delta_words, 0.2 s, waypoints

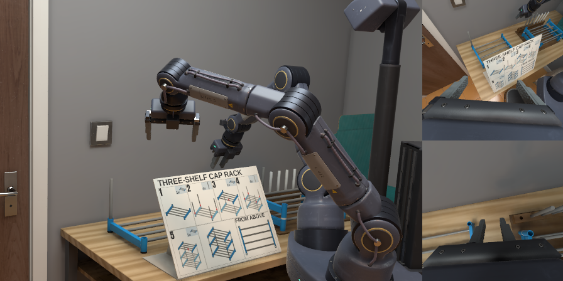R 51 467 2122, -30 82 49, 85 0 52, 32. L -92 254 1490, -5 76 65, 100 0 8, 110. Base. Camera 677, 1 17 98, 100 -6 0

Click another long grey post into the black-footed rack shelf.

R right 117 down 10 away 79 cw 13 L right 0 ccw 1 B500500500
